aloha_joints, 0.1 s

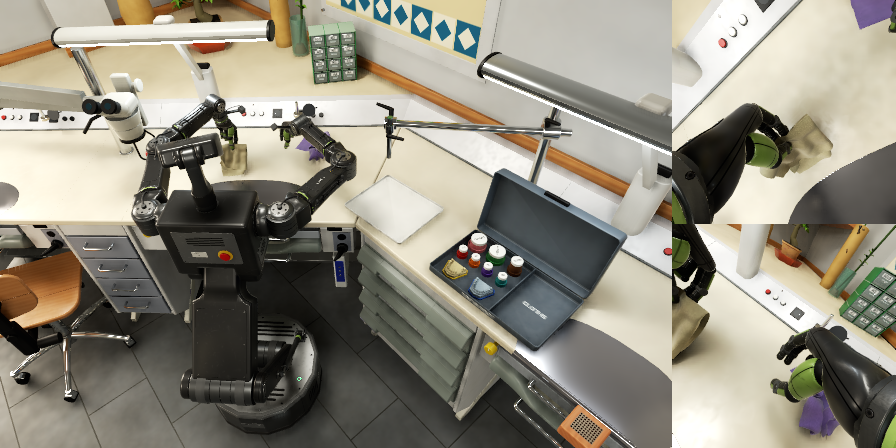R joints 92 37 -88 79 81 -43 30, 650 -108 106, 11 30 -95, 92 32 21, 31, tips 15 24 124, 24 70 125, 6 70 126, -10 40 66, -21 39 59. L joints 97 15 -85 49 84 -89 35, 615 119 102, -42 -1 -91, -91 -1 42, 0, tips 17 -46 122, 22 -60 125, 3 -53 123, -10 -43 56, -22 -42 51. Torso joints 357. Base. Camera -938 -536 1235, 69 10 -71, 8 -99 -6
[1.685, 0.265, -1.480, 0.860, 1.460, -1.554, 0.604, 0.00, 0.017, -0.046, 0.122, 0.022, -0.060, 0.125, 0.003, -0.053, 0.123, -0.010, -0.043, 0.056, -0.022, -0.042, 0.051, 1.600, 0.649, -1.528, 1.387, 1.418, -0.756, 0.525, 0.32, 0.015, 0.024, 0.124, 0.024, 0.070, 0.125, 0.006, 0.070, 0.126, -0.010, 0.040, 0.066, -0.021, 0.039, 0.059, 0.357, 0.000, 0.000, 0.000]

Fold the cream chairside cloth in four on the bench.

[1.670, 0.231, -1.482, 0.784, 1.446, -1.526, 0.562, 0.00, 0.020, -0.072, 0.107, 0.021, -0.043, 0.118, 0.005, -0.042, 0.117, -0.011, -0.043, 0.055, -0.022, -0.042, 0.050, 1.600, 0.649, -1.528, 1.387, 1.418, -0.756, 0.525, 0.32, 0.015, 0.023, 0.124, 0.024, 0.070, 0.125, 0.006, 0.070, 0.125, -0.010, 0.040, 0.066, -0.021, 0.039, 0.059, 0.357, 0.000, 0.000, 0.000]
